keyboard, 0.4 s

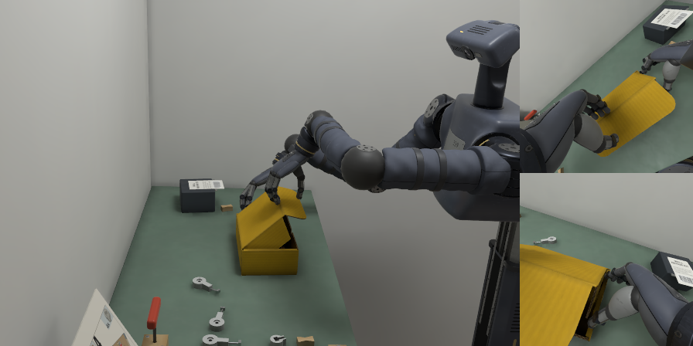R 40 741 1671, 4 90 -43, -100 2 -5, 85, tips 18 -1 126, 23 96 127, 4 100 126, -12 102 121, -27 100 104. L 103 634 1526, 17 99 0, 99 -17 2, 44, tips 15 -18 125, 21 -76 126, 4 -76 125, -12 -77 122, -27 -79 109. Base. Camera 1678, 1 35 94, 100 -4 0

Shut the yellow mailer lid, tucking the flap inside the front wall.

R> f2 z7 thumb 0 -3 0 index 0 1 0 middle 0 1 0 L> a4 f21 s2 j13
